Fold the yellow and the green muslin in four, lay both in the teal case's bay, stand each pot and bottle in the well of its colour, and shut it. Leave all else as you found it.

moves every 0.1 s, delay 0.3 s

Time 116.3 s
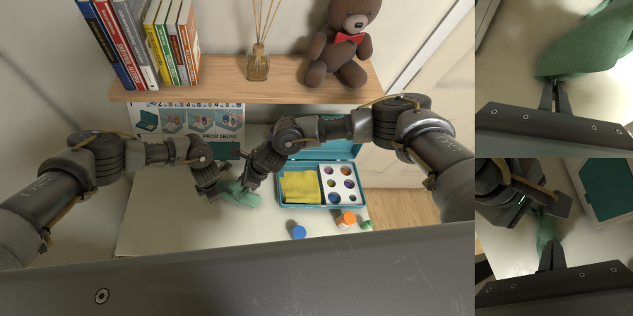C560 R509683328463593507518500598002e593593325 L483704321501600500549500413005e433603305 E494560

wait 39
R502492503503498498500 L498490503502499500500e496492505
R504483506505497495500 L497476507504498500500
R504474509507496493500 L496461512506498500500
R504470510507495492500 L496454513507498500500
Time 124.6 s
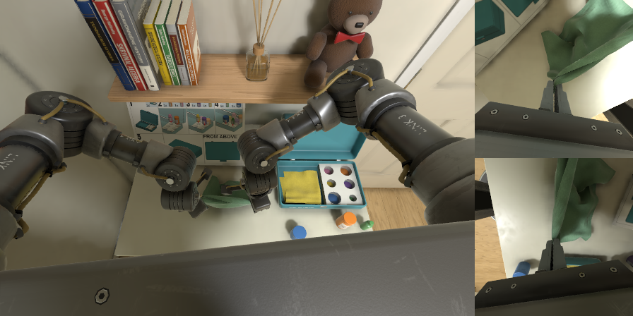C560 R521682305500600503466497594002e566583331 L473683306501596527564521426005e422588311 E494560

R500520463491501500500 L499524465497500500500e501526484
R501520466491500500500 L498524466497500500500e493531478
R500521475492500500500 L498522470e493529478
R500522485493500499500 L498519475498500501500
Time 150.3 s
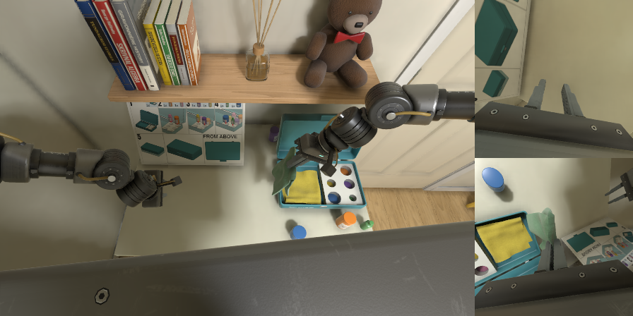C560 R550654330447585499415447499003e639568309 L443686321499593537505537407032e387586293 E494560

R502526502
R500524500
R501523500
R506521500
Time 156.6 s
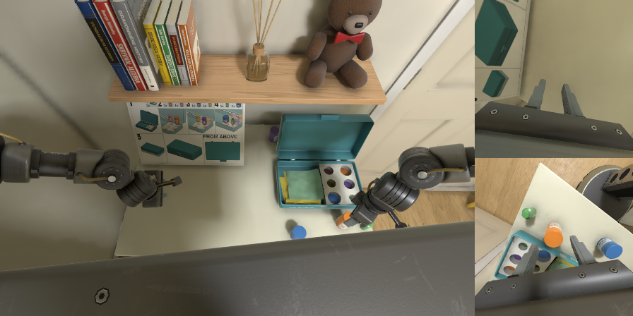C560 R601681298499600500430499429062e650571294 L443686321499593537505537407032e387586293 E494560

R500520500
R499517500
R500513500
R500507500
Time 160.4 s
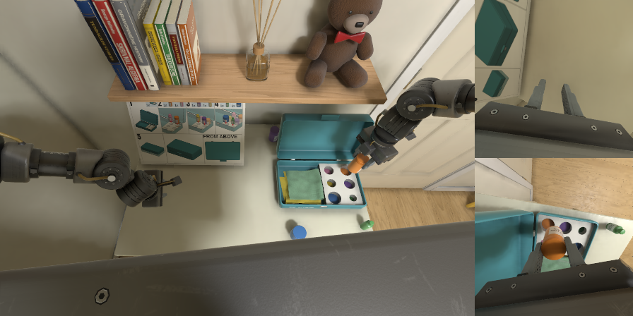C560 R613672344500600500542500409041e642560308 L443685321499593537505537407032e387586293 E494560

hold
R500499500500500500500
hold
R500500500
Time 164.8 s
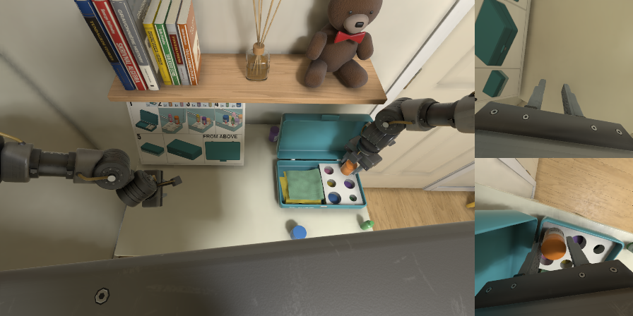C560 R613688348500600502551502414049e635569311 L443686320499593537505537407032e387586293 E494560

R493474493507517502500
R493477493507518503500
R492477493507518503500
R493477492507517504500
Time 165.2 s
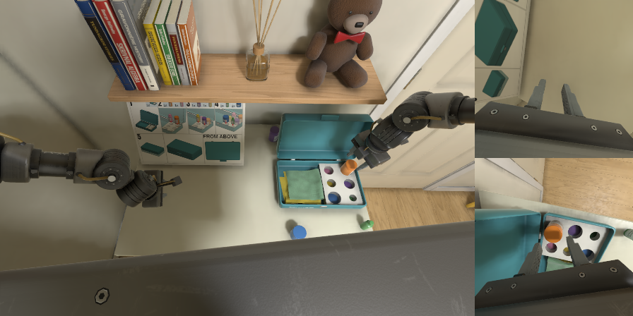C560 R611675346500599514535513407049e644562305 L443686321499593537505537407032e387586293 E494560

R493476493507517504500
R493477492506517504500
R492477493506517505500
R492477493507517506500
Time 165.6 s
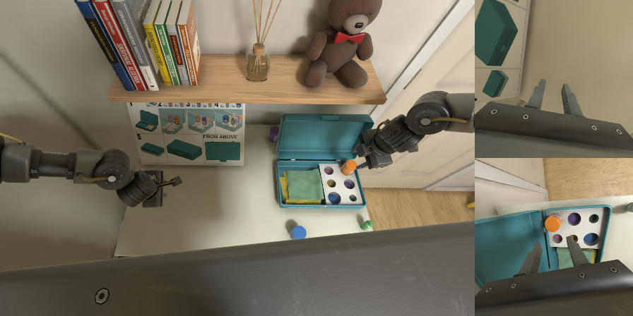C560 R608665342500597524510524403049e650559297 L443686321499593537505537407032e387586293 E494560

R493477493507517506500
R493477492507516506500
R493477492506516506500
R492478494506516507500
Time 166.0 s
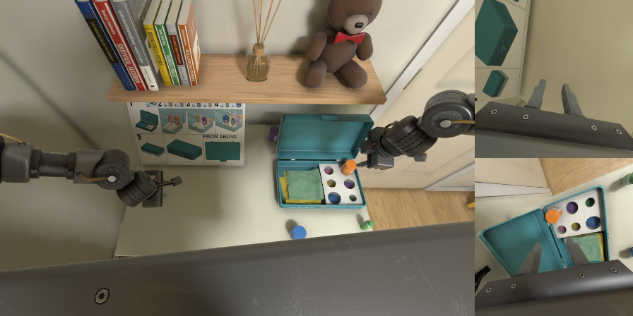C560 R606656340500595532487532406049e653557293 L443686321499593537505537407032e387586293 E494560

R492480497507516507500
R491485502507516508500
R491490507507516508500
R491494512506515508500e496499509
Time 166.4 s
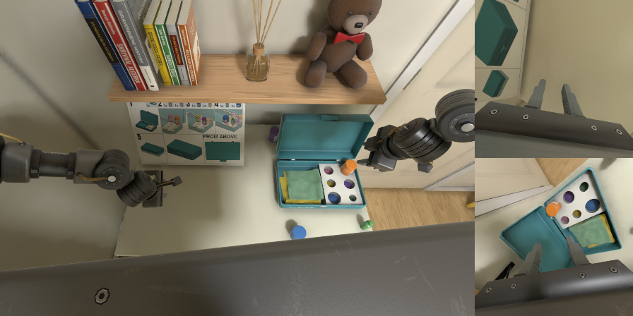C560 R602646337499591542459538417049e656554288 L443686321499593537505537407032e387586293 E494560

R490497517507515509500e494499511
R490499519507515509500e494503511
R490499519507515510500
R490499518507514510500
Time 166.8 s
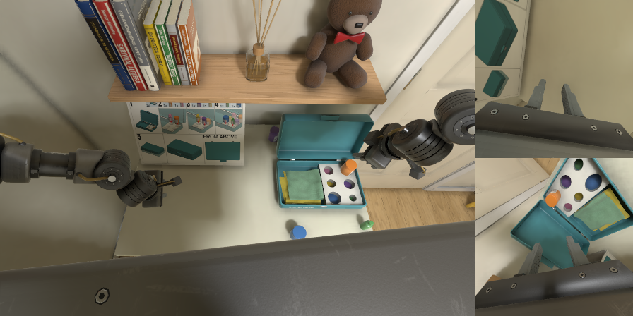C560 R599642339499587550439539431049e656554290 L443686321499593537505537407032e387586293 E494560

R490498518507514510500
R491498518507514510500
R490499518507514511500
R489499519507513512500
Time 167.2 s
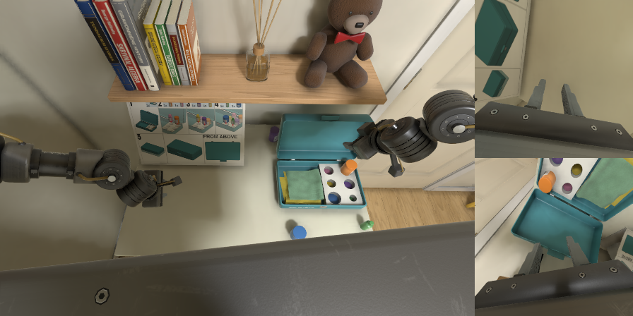C560 R594641348499581559419534453049e652557294 L443686321499593537505537407032e387586293 E494560

R489498519507513512500
R490498518507513512500
R491498518507512512500
R491499516507511512500
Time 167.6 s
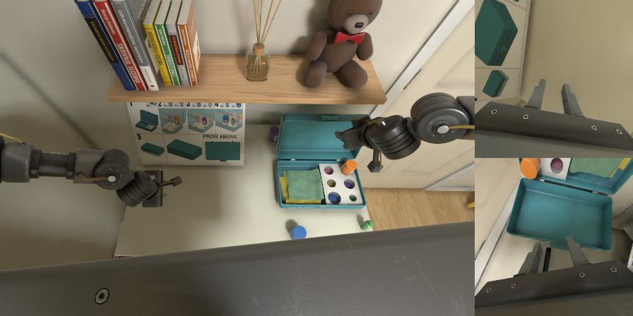C560 R590641355499575566408525471049e651559297 L443686321499593537505537407032e387586293 E494560

R491498515507510511500
R493498512505508509500e495507504
R495499509503505506500e496504504
R497499505502503503500e499501503
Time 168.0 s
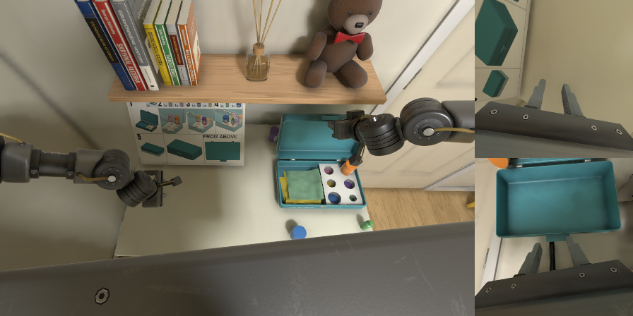C560 R586640363499568574401507492049e648565299 L443686321499593537505537407032e387586293 E494560

hold
hold
hold
R502506506500500500533
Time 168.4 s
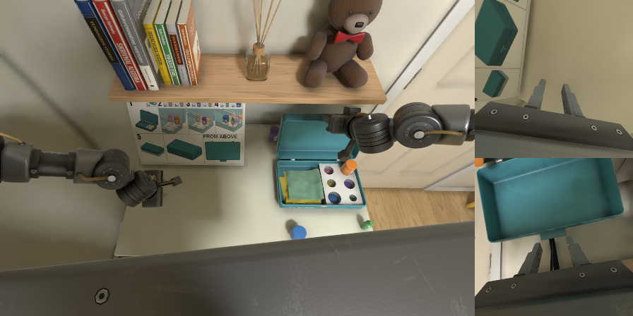C560 R584640366499565576400500499049e647566300 L443686321499593537504537407032e387586293 E494560

R504512511
R503510509
hold
hold
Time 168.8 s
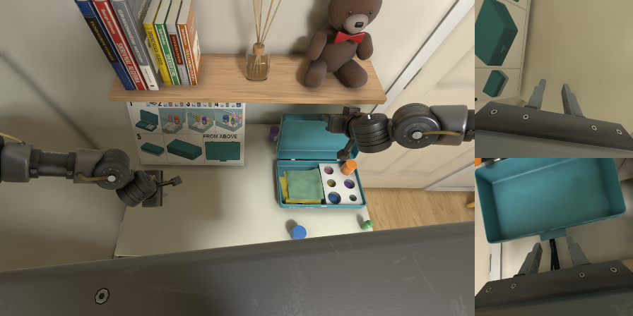C560 R585642369499564576400500499049e646567301 L443685321499593537505537407032e387586293 E494560

R500500500
R500505506
R500509511
R500507509
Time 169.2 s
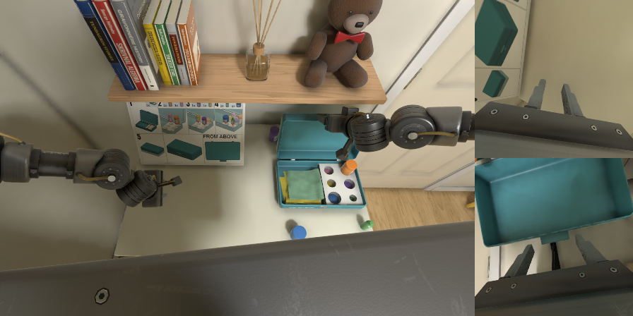C560 R585643370499564576400500499082e646567301 L443686321499593537505537407032e387586293 E494560

R500503504
hold
hold
hold
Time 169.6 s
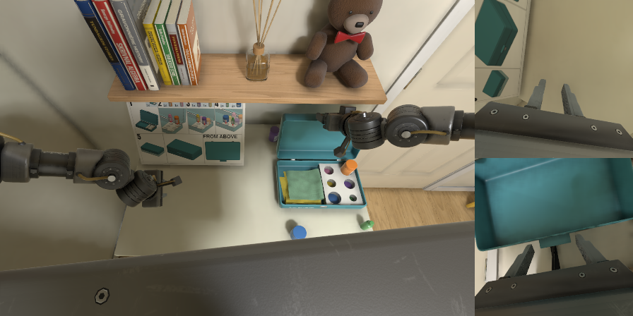C560 R585646373499565576400500499082e644569302 L443686320499593537505537407032e387586293 E494560

hold
R500500500500500500475
hold
hold
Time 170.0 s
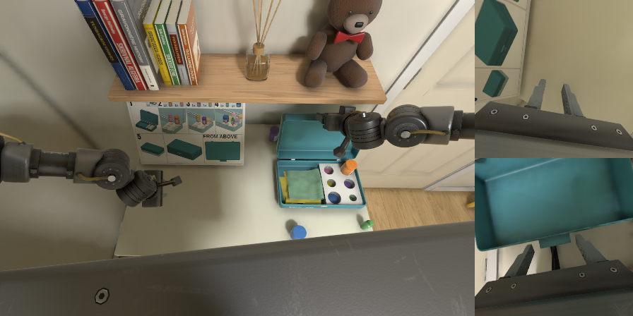C560 R585646373499564576400500499082e644569303 L443686321499593537505537407032e387586293 E494560

hold
hold
hold
R500500499500500500496
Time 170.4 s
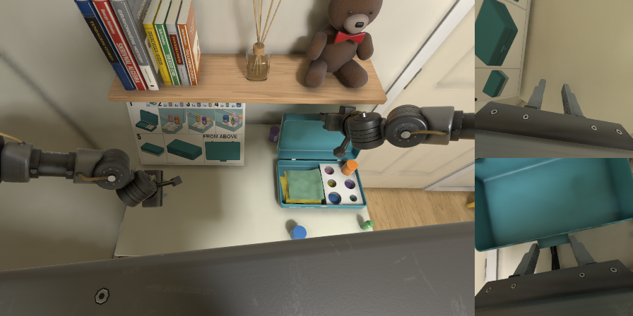C560 R585646373499564576400500499060e644569302 L443686321499593537505537407032e387586293 E494560

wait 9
R500498486496500500500
R500496471492500500500
R499497456488499500500e505484498
R499500446484499501500
R500507441482499501500
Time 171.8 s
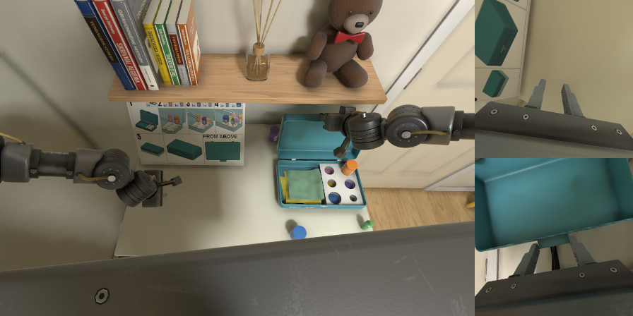C560 R585645369499567575400500499060e646567301 L443686320499593537505537407032e387586293 E494560

R500514442482500500500
R501521443481500500500
R501528446481500500500
R501535450481500501500e494508505
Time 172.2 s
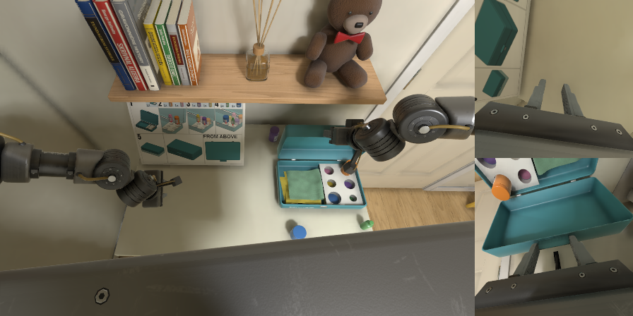C560 R585645351499579562400500498060e646562302 L443686321500593537505537407032e387586293 E494560

R501540453482501501507e493514503
R501544460482501500505
R500547465482500500500
R500547472484500500500
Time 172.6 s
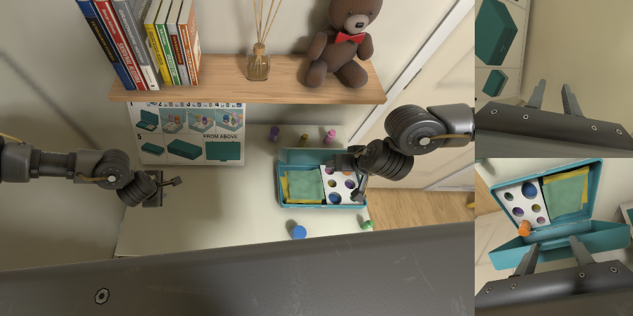C560 R585654328499592540400499498060e644564304 L443685321500593537505537407032e387586293 E494560

R500544479486500501500
R500537486488500501500
R499530492491500501500
R499524495493500501500
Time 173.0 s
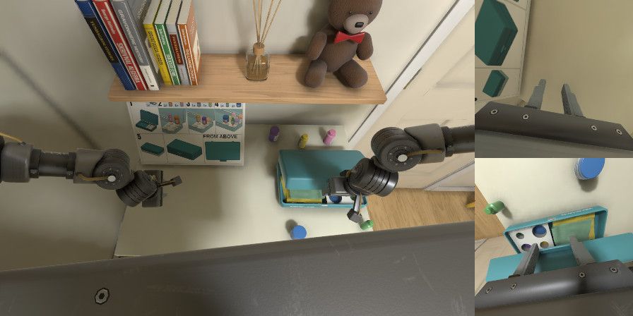C560 R586676311500599514400501499060e640575305 L443686321500593537505537407032e387586293 E494560

R499519497495500501500
R499510499497500501500
R499503500
hold
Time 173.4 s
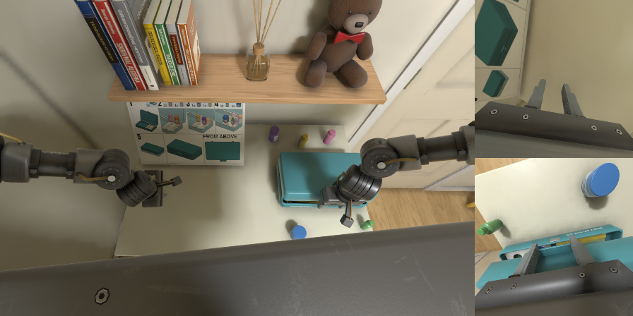C560 R585687307500600503400500499060e636580306 L443686321499593537505537407032e387586293 E494560

hold
hold
R500500500500500501514
hold
hold
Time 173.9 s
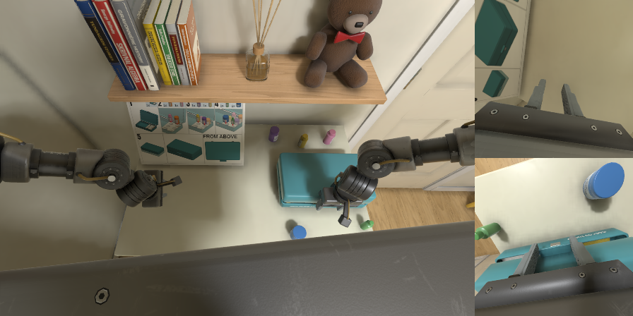C560 R585689307500600500400500499060e635582306 L443686321499593537505537407032e387586293 E494560

hold
hold
hold
R500487500e501490504
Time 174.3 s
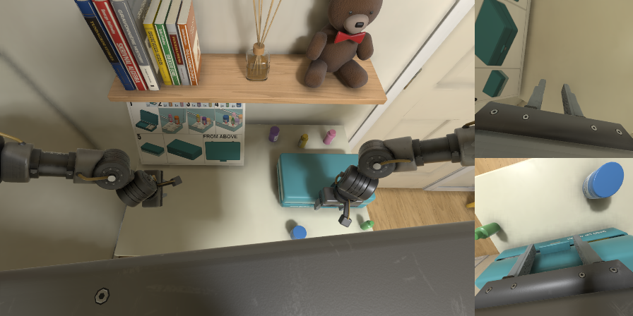C560 R586690307499600500400499500074e636582306 L443686321499593537505537407032e387586293 E494560

R499473500
R499465503501503499500
R500465505501507499500
R499477509502512500500
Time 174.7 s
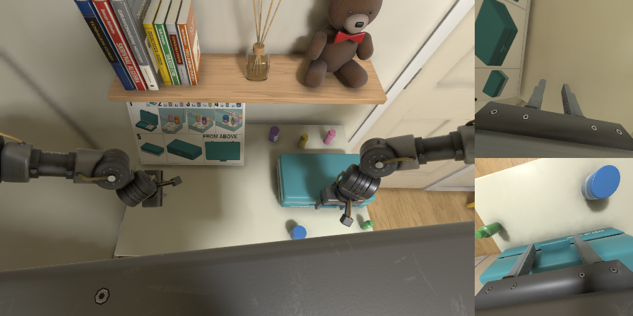C560 R585686307499600500400499499074e636580306 L443685321499593537504537407032e387586293 E494560

R498492512503516501500
R499499514504519501500
R499500515503519501500
R498500514503519501500
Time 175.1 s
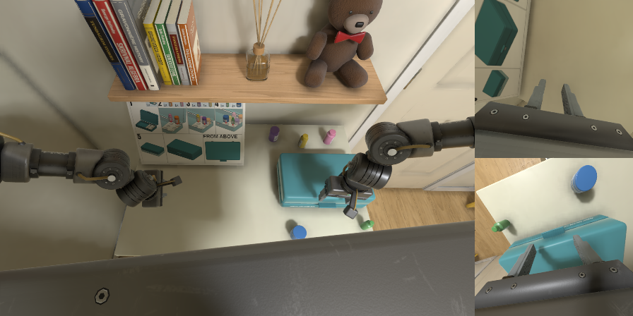C560 R585674311499600503401499515074e638572308 L443685321499593537505537407032e387586293 E494560

R498500514504519501500
R498500514504519501500
R498500514504518502500
R498500514504518502500e498500502
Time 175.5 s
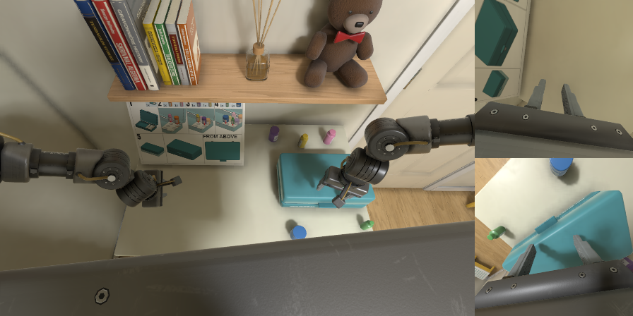C560 R584674316499600508408496539074e638573308 L443685321499593537505537407032e387586293 E494560

R499500514504518502500e498498503
R498500514504519503500
R498500514504519503500
R498499514503518503500
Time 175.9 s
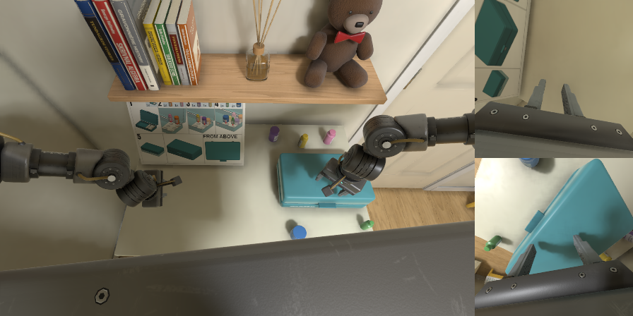C560 R583674322500599513422491562074e637573308 L443686321499593537505537407032e387586293 E494560

R499499514503518503500
R499500514504518504500
R498500513504518504500
R498499514504519504500
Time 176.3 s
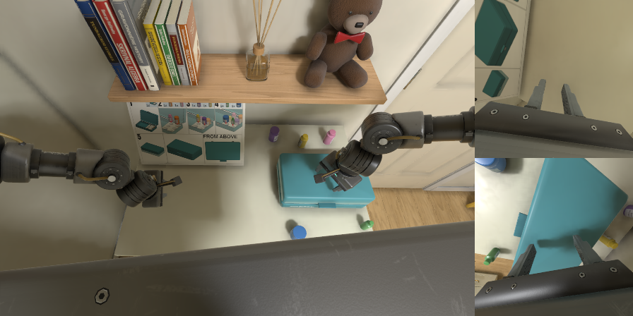C560 R582674328500598518442485580074e637574309 L443686321499593537505537407032e387586293 E494560

R498499514504518504500
R498500514504518505500
R498500514504518505500
R499500514504518505500
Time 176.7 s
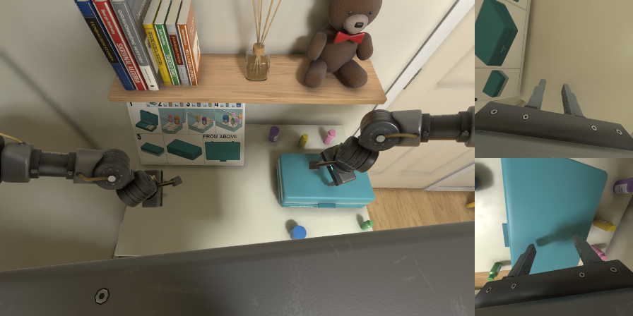C560 R582674334500597525470476592074e636575309 L443686321499593537505537407032e387586293 E494560

R498499514504518505500e498501502
R498499513504518506500e498500502
R498499514504517506500
R499500514504517506500
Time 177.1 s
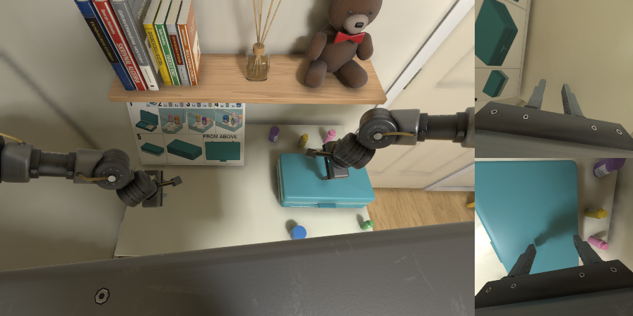C560 R581674340500595530498470595074e635577309 L443686321499593537505537407032e387586293 E494560

R499500514503517506500
R498500513503518507500
R498499513504517507500
R498499514504517507500
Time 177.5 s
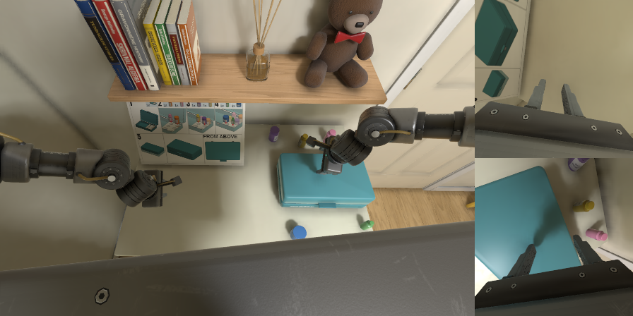C560 R580674346500594535525466591074e635578309 L443686321499593537505537407032e387586293 E494560

R499499514504517507500
R498499514504517507500
R499499514504517507500
R498500514504517508500
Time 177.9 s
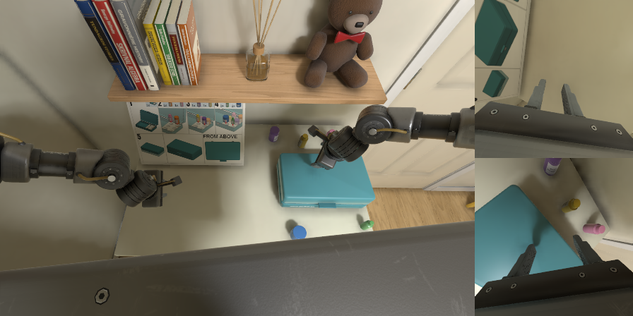C560 R579674352499592540550466579074e634580308 L443686321499593537505537407032e387586293 E494560

R498500513504517508500
R498499514504517508500e498503501
R498499514504517509500
R498499514504516509500
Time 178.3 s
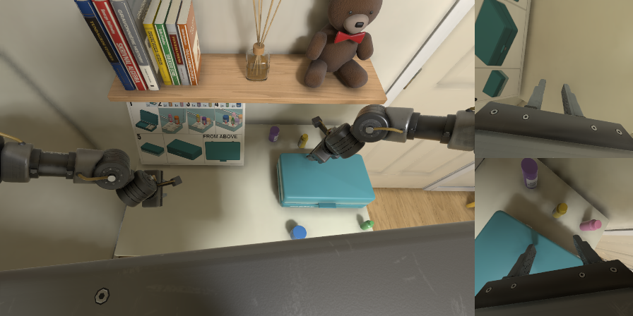C560 R578674358500589545572469562074e633582308 L443686321499593537505537407032e387586293 E494560

R498501513504516509500
R499502513504516509500
R499505514504516510500
R498508514504516510500
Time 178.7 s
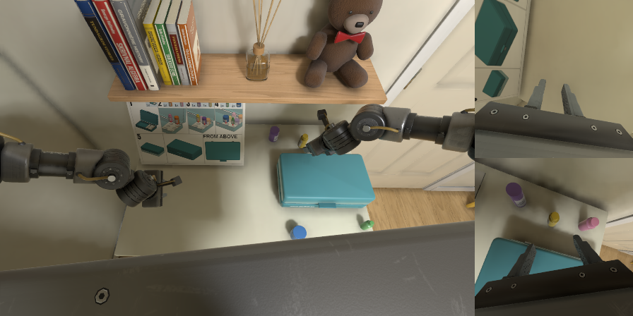C560 R577674363500587549587476544074e633584308 L443686321499593537505537407032e387586293 E494560

R498511513504515510500
R498512513504515509500
R499511512503514509500e493509500
R499509509503510507500
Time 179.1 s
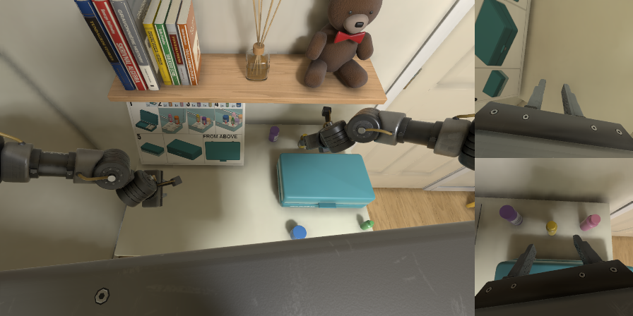C560 R577677370499584554598489518074e631589306 L443685321499593537505537407032e387586293 E494560

R499506506502507505500
hold
R500500501
hold
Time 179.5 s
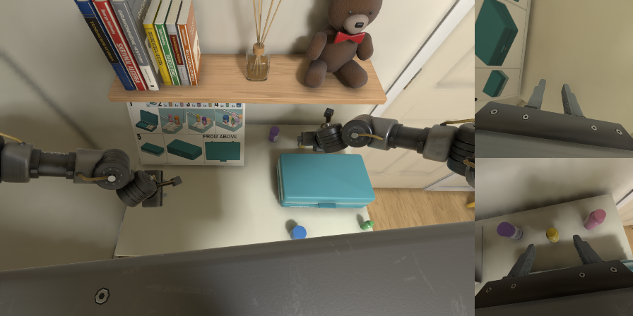C560 R576681374500582557600499502074e628593306 L443686321499593537505537407032e387586293 E494560

hold
R498506504500500500478
R496512508
R496516510
R499517512
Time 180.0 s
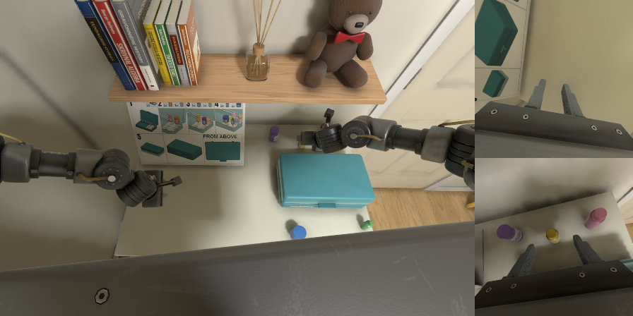C560 R576682375500582557600500501074e627594306 L443686321499593537505537407032e387586293 E494560

R500517512
R501516512
R500514510
R500512509
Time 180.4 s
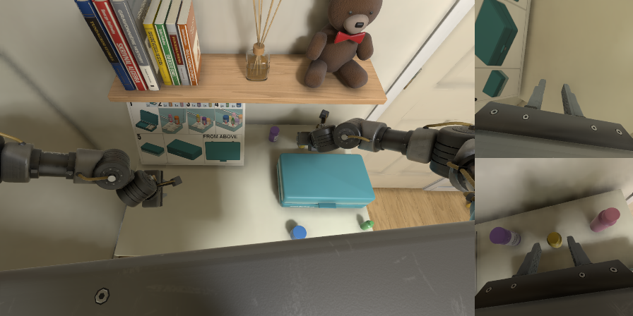C560 R575689380500582557600500501052e622598308 L443686321499593537505537407032e387586293 E494560

hold
R500502501
hold
hold
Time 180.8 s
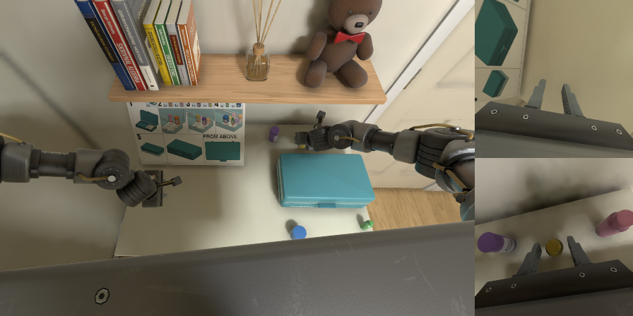C560 R575694383500582557600500501052e617600309 L443686321499593537505537407032e387586293 E494560

R500500500500500500473
hold
hold
hold
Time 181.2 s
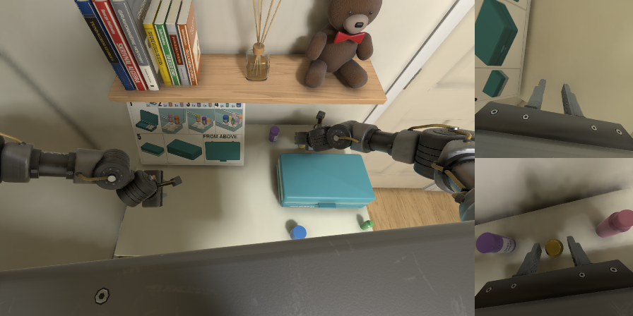C560 R575694383500582557600500501052e617601309 L443686321499593537505537407032e387586293 E494560

hold
hold
R500499500501500500493
R500499500501500500504
R500500500500500500500
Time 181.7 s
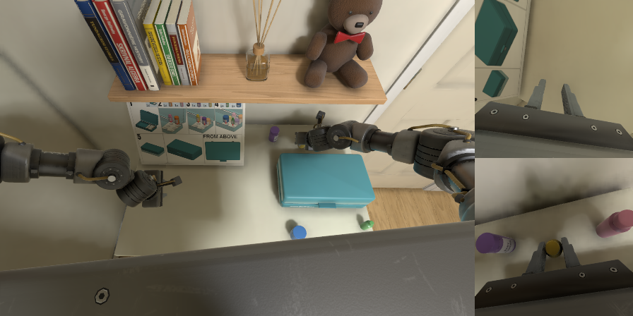C560 R575694383500582557600500501030e617601309 L443686321499593537505537407032e387586293 E494560

hold
hold
hold
hold
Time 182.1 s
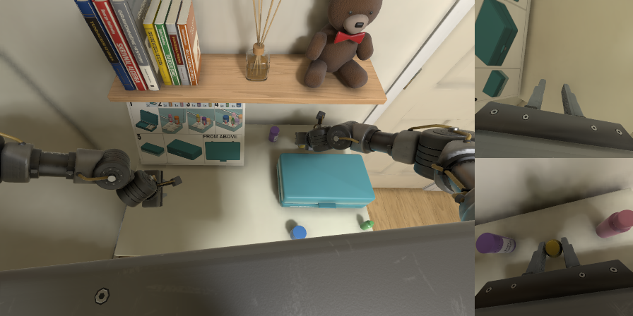C560 R575694383500582557600500501030e617601309 L443686321499593537505537407032e387586293 E494560

R500488496e508491501
R500475492
R500462488
R497455485500499500500
R490452484499497500500e519478500
R481455482499494500500e512479504
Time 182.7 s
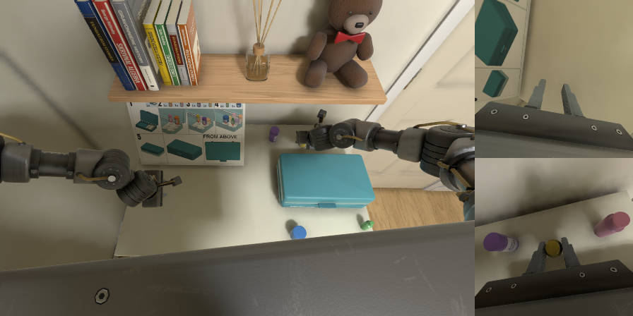C560 R575690382500582558600500501030e620598309 L443686321499593537505537407032e387586293 E494560

R469467477499491500500
R460479472498489500500
R456491469498487500500
R455497468499486500500
